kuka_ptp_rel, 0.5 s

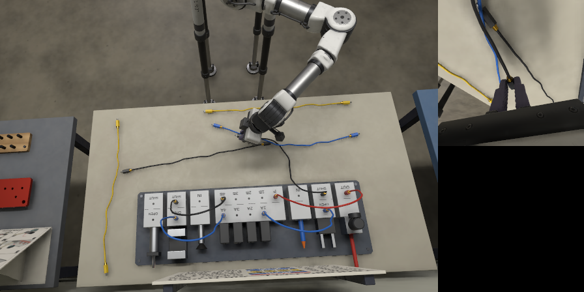R joints -63 91 93 109 71 76 -118, 690 -6 76, -8 -35 -93, 97 -26 1, 13. Torso joints 618. Base. Camera 1088 -66 1110, -33 -3 -94, 5 100 -4

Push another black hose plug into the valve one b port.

PTP_REL {A1 10.11, A2 10.79, A3 0.49, A4 -3.23, A5 13.29, A6 7.40, A7 16.40}
GRIP(0.0)
